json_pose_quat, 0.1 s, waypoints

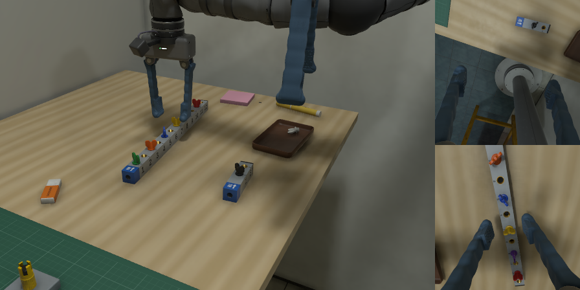R 654 -315 867, 0 0 -100, 88 -47 0, 46. L 492 -15 1030, 0 0 -100, -44 -90 0, 124. Camera 686 507 1207, -14 -88 -46, -99 15 1
{"right": {"position": [0.654, -0.315, 0.867], "rotation": [0.000, -0.858, -0.514, -0.001], "gripper": 0.046}, "left": {"position": [0.492, -0.015, 1.030], "rotation": [0.000, 0.974, -0.226, 0.000], "gripper": 0.124}}

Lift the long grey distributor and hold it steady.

{"right": {"position": [0.654, -0.315, 0.849], "rotation": [0.000, -0.858, -0.514, -0.003]}}
